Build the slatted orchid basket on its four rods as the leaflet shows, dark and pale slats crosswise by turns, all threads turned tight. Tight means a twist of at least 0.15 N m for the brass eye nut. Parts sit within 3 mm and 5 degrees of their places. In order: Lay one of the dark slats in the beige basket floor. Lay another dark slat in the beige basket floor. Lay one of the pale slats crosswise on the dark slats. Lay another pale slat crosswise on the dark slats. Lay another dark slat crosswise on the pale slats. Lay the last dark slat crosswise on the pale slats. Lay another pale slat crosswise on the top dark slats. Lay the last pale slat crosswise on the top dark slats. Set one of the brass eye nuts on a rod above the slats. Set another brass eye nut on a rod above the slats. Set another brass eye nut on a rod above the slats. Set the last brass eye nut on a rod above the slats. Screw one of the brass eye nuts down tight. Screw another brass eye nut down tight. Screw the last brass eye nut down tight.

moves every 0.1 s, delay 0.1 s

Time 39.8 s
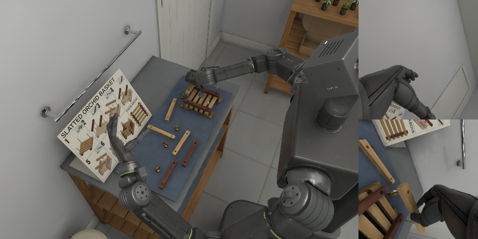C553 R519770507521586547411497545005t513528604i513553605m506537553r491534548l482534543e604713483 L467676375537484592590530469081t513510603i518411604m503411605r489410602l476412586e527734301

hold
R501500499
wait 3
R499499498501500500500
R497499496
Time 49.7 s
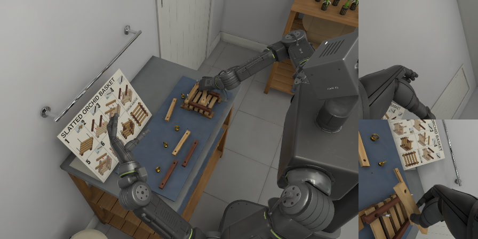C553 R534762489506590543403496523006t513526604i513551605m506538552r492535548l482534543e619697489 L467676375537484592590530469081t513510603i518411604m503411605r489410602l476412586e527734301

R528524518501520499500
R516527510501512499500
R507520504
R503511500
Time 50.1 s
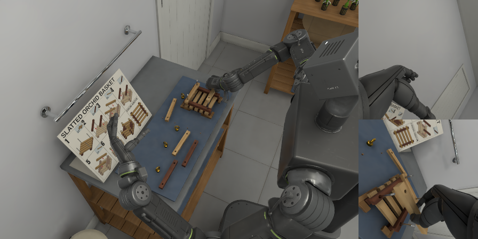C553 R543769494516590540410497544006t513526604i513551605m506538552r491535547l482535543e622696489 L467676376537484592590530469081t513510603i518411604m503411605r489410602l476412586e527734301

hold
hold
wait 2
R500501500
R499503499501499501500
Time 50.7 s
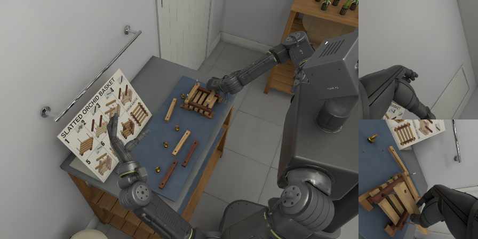C553 R543771495517590541410497544006t513526604i513551605m506538552r491535547l482535543e621698489 L467676375537484592590530469081t513510603i518411604m503411605r489410602l476412586e527734301

R500504499
R500503499
R501503499
R501504499
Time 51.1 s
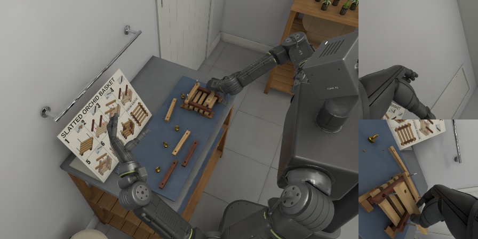C553 R543772495516590541410496544006t513526604i513551605m506538552r491535547l482535543e621699489 L467676375537484592590530469081t513510603i518411604m503411605r489410602l476412586e527734301

R501506499
R501507499
R500505499
R500503499
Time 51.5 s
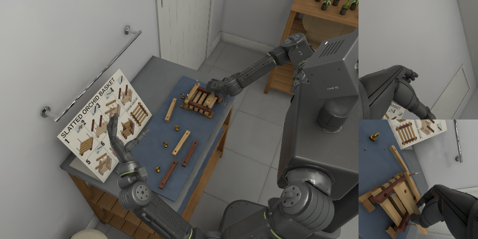C553 R543774495516590542410496544006t513526604i513551605m506538552r491535547l482535543e621700488 L467676375537484592590530469081t513510603i518411604m503411605r489410602l476412586e527734301

hold
hold
hold
R501506499
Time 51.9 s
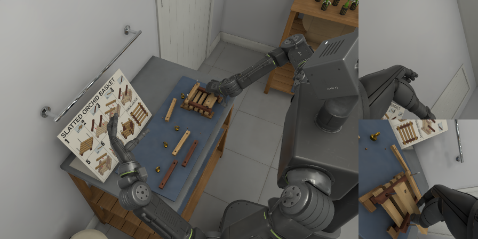C553 R543775495516590542410496544006t513526604i513551605m506538552r491535547l482535543e621701488 L467676375537484592590530469081t513510603i518411604m503411605r489410602l476412586e527734301

R501513499
R502520499500500501500
R501523499
R502522499e495512496
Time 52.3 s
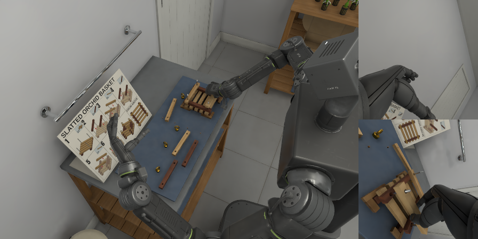C553 R543780495516590541410495544006t513526604i513551605m506538552r491535547l482535543e620703487 L467676375537484592590530469081t513510603i518411604m503411605r489410602l476412586e527734301

R501518499e495509497
hold
hold
R501501499
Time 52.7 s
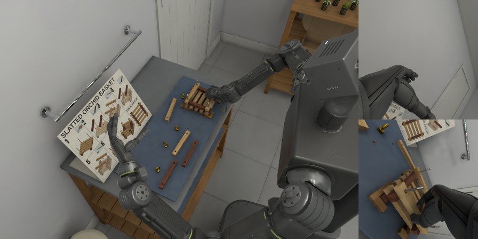C553 R543786495515590542410495544006t513526604i513551605m506538552r491535547l482535543e619706486 L467676375537484592590530469081t513510603i518411604m503411605r489410602l476412586e527734301

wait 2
Rt501511497i502489496r500501500
R500501499t500504499i500496499
Rt500499500i500501500r500499500
R500499499t500499500i500501500r500499500
R501490499t501498500i500502500
R500479497498500501500t501498500i500502500
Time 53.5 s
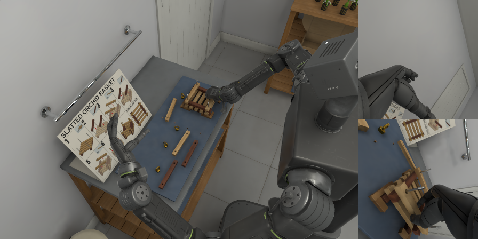C553 R543786494515590541410495544009t512524604i513553605m506538552r491535547l482535543e619707486 L467676375537484592590530469081t513510603i518411604m503411605r489410602l476412586e527734302

R495470485494499503500t501494500i500506500m500500501r500500501l500500501
R488469470489499505500t500490500i500510500m500499505r500500503l500499503
R481479453484499508500t500492500i500509500r500499503l500498505
R476491441479499510500m499500505r500499506l500499503
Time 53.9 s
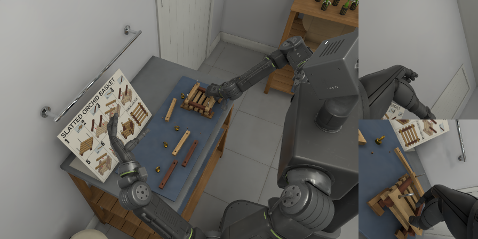C553 R541778491512592536410495543017t513519604i513559605m506537554r491535548l482534544e620703488 L467676376537484592590530469081t513510603i518411604m503411605r489410602l476412586e527734302

R474501434476499511500m499500505
R473504432475499511500m500500505l501500501
R473505432475499512500r500500502e486527489
R473505432475499512500m500500502l500500501e485529487
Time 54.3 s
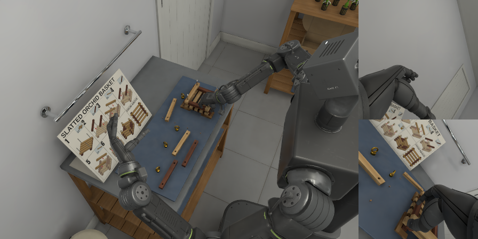C553 R532777469501599512410496544024t513514604i513564605m505537561r492533554l482533547e617708486 L467676375537484592590530469081t513510603i518411604m503411605r489410602l476412586e527734302

R472506431475499512500l500500501e484531484
R472506431475499512500l500500501
R472507431475499512500l500500501
R473508433476499512500l500500501
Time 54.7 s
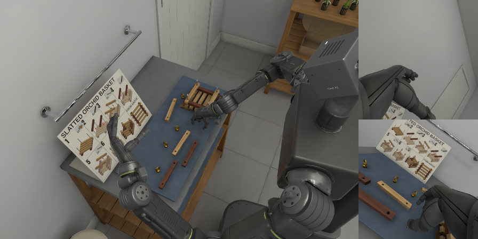C553 R521780443486597481410496544024t513514604i513564605m505537562r492533555l482533548e611721479 L467676375537484592590530469081t513510603i518411604m503411605r489410602l476412586e527734301

R477514440478499511500l500500501
R481520451482499509500
R489524468488499506500l501500501
R495523483
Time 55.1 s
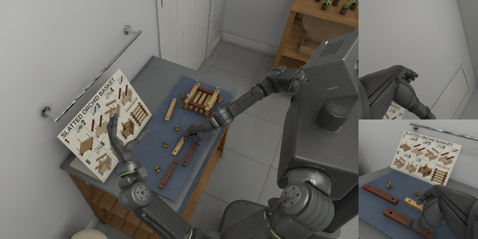C553 R513784423476588458410497544024t513514604i513564605m505537562r492533555l482533549e608733469 L467676375537484592590530469081t513510603i518411604m503411605r489410602l476412586e527734301

R499517494
hold
hold
R501501500
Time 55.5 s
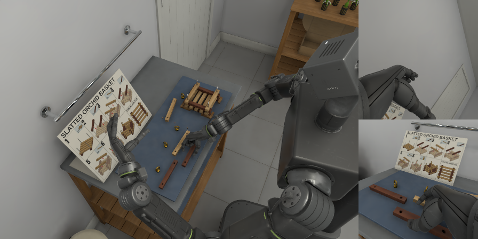C553 R512789421475586455410497544024t513514604i513564605m505537562r492533555l482533550e608735467 L467676375537484592590530469081t513510603i518411604m503411605r489410602l476412586e527734301

hold
hold
hold
R502509500t500503500i500497500
R502517501t500505500i500495500e498504496
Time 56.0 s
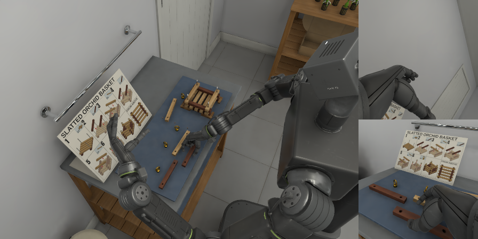C553 R512790421475586455410497544024t513514604i513564605m505537562r492533555l482533550e608735467 L467676375537484592590530469081t513510603i518411604m503411605r489410602l476412586e527734301

R502521501i500495500
R502518501t500504500i500495500
R502511500t500504500i500495500
Ri500495500
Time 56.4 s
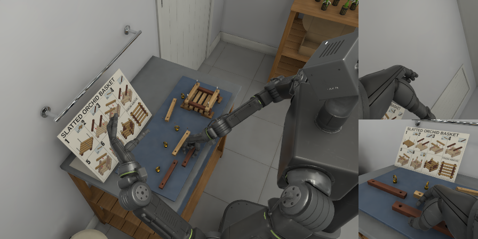C553 R512796421475586455410497544017t513519604i513559605m505537562r492533555l482533550e608737465 L467676375537484592590530469081t513510603i518411604m503411605r489410602l476412586e527734301

R501501499t500504500i500495500
Rt499504500i500495500
Rt499504500i500494500
Rt499504500i500494500
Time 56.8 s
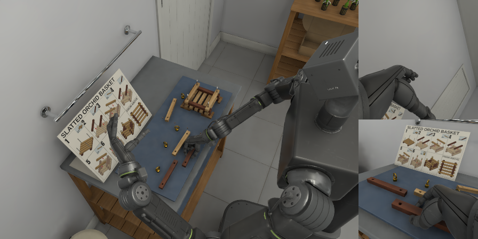C553 R512797421475586455410497544010t513523604i513554606m505537562r492533555l482533550e608737464 L467676375537484592590530469081t513510603i518411604m503411605r489410602l476412586e527734301

Rt500501500i500498499
R501498500t501506498i501493497m500500499
R501489501t501512496i502488495m500500497r500500498l500500498
R502479505500502500500t502516495i503485495
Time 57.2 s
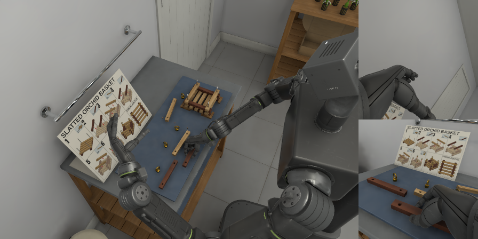C553 R512797421475586455410497544008t512524605i513551605m505537562r492533555l482533550e608737464 L467676375537484592590530469081t513510603i518411604m503411605r489410602l476412586e527734301

R506472520500510500500m500500497r500500497
R511471537500519500500i502486495m500500497l501500498
R515471553500526500500r500500498e527487513
R517471562500531500500m500500497r500500498l501500498e527484513
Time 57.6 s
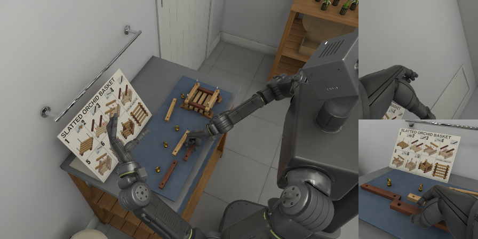C553 R514789426471586458414497552006t513525604i514550605m505537559r492533553l482533548e611734468 L467676375537484592590530469081t513510603i518411604m503411605r489410602l476412586e527734301

R517471567500533500500e525483513
R517471569500534501500m500500498r500500498l500500498e522484511
R518472569500535501500m500500498r500500498e518485511
R518472569501535500500e513485511
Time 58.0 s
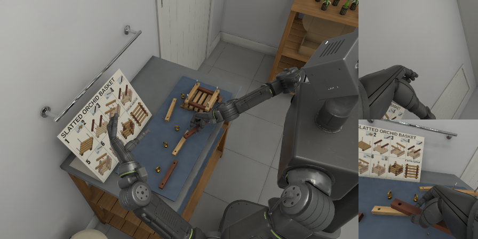C553 R519779451457586472442497581006t513525604i513550605m505537556r492533550l483533545e622727473 L467676375537484592590530469081t513510603i518411604m503411605r489410602l476412586e527734302

R518471569501535500500m500500498r500501498l500501499e509486510
R517471569501535500500e505487509
R517471568501535500500e502488508
R516472567501534500500e498490507
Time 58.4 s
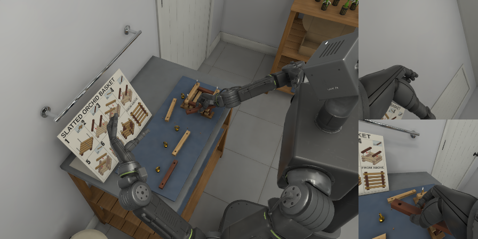C553 R524771472450586488473497596006t513525604i513550605m505537554r492534548l482534544e625723476 L467676375537484592590530469081t513510603i518411604m503411605r489410602l476412586e527734301

R515475558501530500500m500501499r500501499l500501499
R512480547500525500500e492489509
R508483538500520500500e482463525
R507485537500519499500e474438536
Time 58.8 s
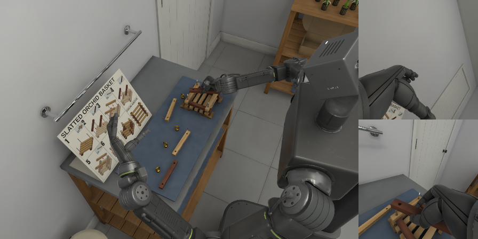C553 R529762494449585507510497599007t513525604i513550605m505538553r492535547l482535543e623717480 L467676375537484592590530469081t513510603i518411604m503411605r489410602l476412586e527734301

R510488543501522499500r499501500e470429535
R515491550501525499500e472437525
R517503547501523499500e477461513
R513522535500517499500e480487504
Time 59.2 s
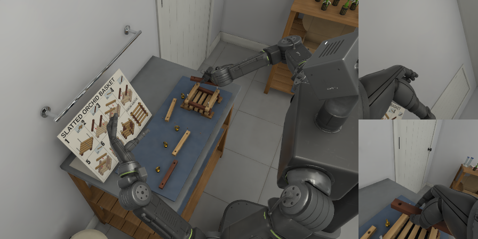C553 R531759508452585520534497594007t513525604i513550605m505538553r491535547l482535543e613696490 L467676375537484592590530469081t513510603i518411604m503411605r489410602l476412586e527734301

R508534519500510499500
R503535507
R501525501
R501514498500500500500
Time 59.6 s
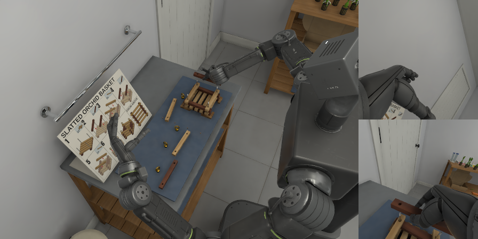C553 R534768515455586526545497589007t513525604i513550605m505538553r491535547l482535543e610698490 L467676376537484592590530469081t513510603i518411604m503411605r489410602l476412586e527734301

R501505498
hold
hold
hold
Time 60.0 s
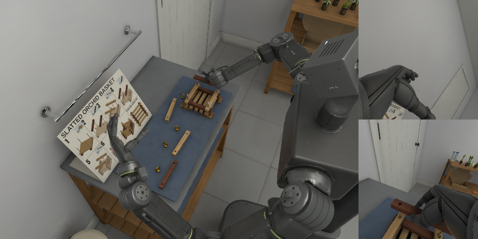C553 R534771515455586526545497589007t513525604i513550605m505538553r491535547l482535543e609700489 L467676375537484592590530469081t513510603i518411604m503411605r489410602l476412586e527734301

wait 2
R500499499499501499500
R500499500497502498500
R500499500496502497500
R500499500496502497500
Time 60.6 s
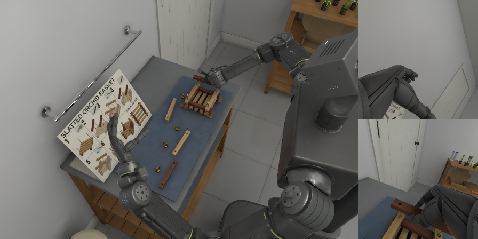C553 R534771515457587525546498589007t513525604i513550605m505538553r491535547l482535543e608700489 L467676375537484592590530469081t513510603i518411604m503411605r489410602l476412586e527734301

R500500499
R500501499
R500502499
R501504499
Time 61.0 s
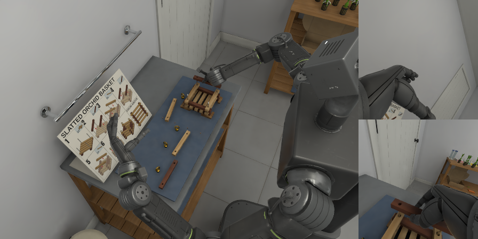C553 R534772515459589522547499588007t513525604i513550605m505538553r491535547l482535543e607700489 L467676375537484592590530469081t513510603i518411604m503411605r489410602l476412586e527734301

R501506499
R501507499
R501505499
R501503499
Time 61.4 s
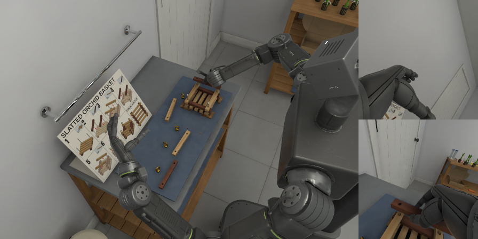C553 R534774516459588523547499588007t513525604i513550605m505538553r491535547l482535543e607701489 L467676375537484592590530469081t513510603i518411604m503411605r489410602l476412586e527734301

hold
hold
hold
R501507499
R501515499
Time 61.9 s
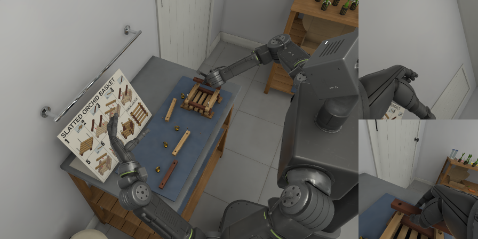C553 R534775516459588523547499588007t513525604i513550605m505538553r491535547l482535543e607701489 L467676375537484592590530469081t513510603i518411604m503411605r489410602l476412586e527734301

R501519499501500499500
R501518499
R501512499
hold
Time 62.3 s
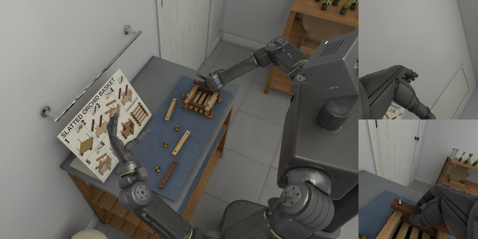C553 R534780516460589523547498588007t513525604i513550605m505538553r491535547l482535543e605704487 L467676376537484592590530469081t513510603i518411604m503411605r489410602l476412586e527734301

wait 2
R500500499t502511497i502490497
Rt501504499i501497499
Rt500499500i500501500
R500498499t500499500
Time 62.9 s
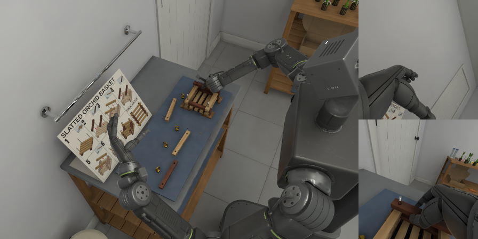C553 R534782516460589523547498588008t513524604i514551606m505538553r491535547l482535543e604705487 L467676375537484592590530469081t513510603i518411604m503411605r489410602l476412586e527734301

R500489499t499498500i499501500
R500479496500499500500t500497500i500502500
R496473486501495498500t500494500i500507500m500500501r500500501l500499501
R491474473502491495500i500508500m500501503r500499504l500500502e495488504
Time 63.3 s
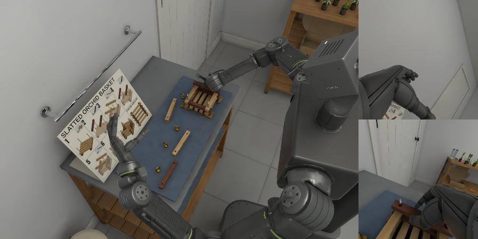C553 R533778515460589523547498588012t513521604i513553606m505538553r491535547l482535543e605704488 L467676376537484592590530469081t513510603i518411604m503411605r489410602l476412586e527734301

R485481461503487493500t500497500m500499504r500499503l500499503e478480504
R481492452504484492500m500500505r500499506l501498503e460471503
R480500448505482491500m500500505l501498504e447466499
R479504443505480490500m500500504e434466491
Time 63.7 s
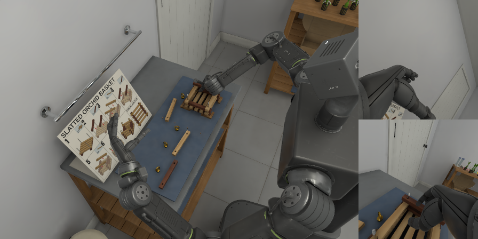C553 R528774502463591520532492594019t513517604i513561606m505538557r491534552l482533546e600698489 L467676375537484592590530469081t513510603i518411604m503411605r489410602l476412586e527734301

R477505438505477489500m500500502r500500502l500500502e428469482
R475506433505475488500m500500501l500500501e425473473
R474507430505474488500m500500501l500500501e429482466
R473507428505473488500e437492462
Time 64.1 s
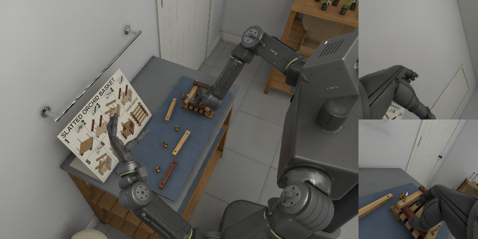C553 R520776481469594517505484599019t513517604i513561606m505538560r491534555l482533549e578688485 L467676375537484592590530469081t513510603i518411604m503411605r489410602l476412586e527734301

R473508427504473488500m500499501e445498460
R473509426503473488500e452503459
R473509426502472489500m500499501e458505459
R472508426501472490500e463507458
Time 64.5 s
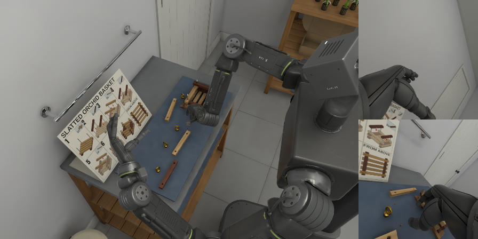C553 R511779457478597513472481594019t513517604i513561606m505537561r491534555l482533550e558686472 L467676375537484592590530469081t513510603i518411604m503411605r489410602l476412586e527734301

R472508426500472490500e467505458
R472508426500472491500e470507456
R473509426499472491500e475510458
R473509426499471492500e485521467
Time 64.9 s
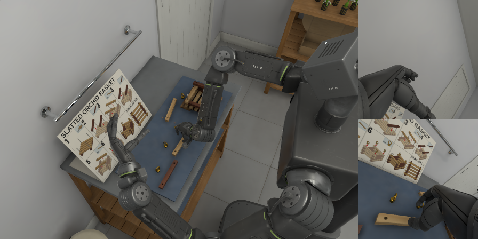C553 R502782432486599509442485580019t513517604i513561606m505537562r491534555l482533550e547688458 L467676375537484592590530469081t513510603i518411604m503411605r489410602l476412586e527734301

R473509426498471492500e493531474
R474508431498473493500e496531476
R476507437497475494500e497529476
R482509453497481496500e499524480
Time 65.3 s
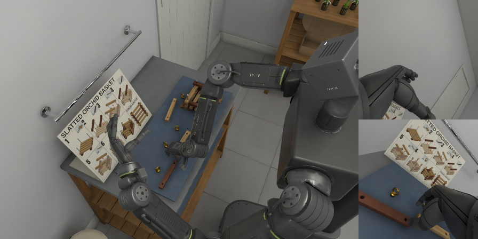C553 R493786408494600504419493558019t513517604i513561606m505537562r491534555l482533550e542696447 L467676375537484592590530469081t513510603i518411604m503411605r489410602l476412586e527734301

R489512470498488497500e503523487
R495511486499494499500e505520494
Re506516500
R500503500
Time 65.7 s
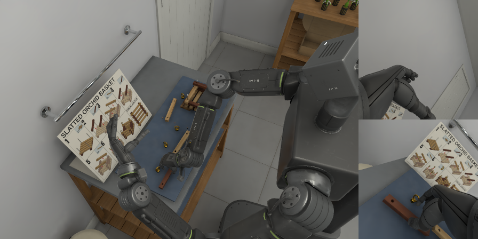C553 R489789397498600502411497545019t513517604i513561606m505537562r491534555l482533550e542703441 L467676375537484592590530469081t513510603i518411604m503411605r489410602l476412586e527734301

hold
hold
R501500501
hold
hold
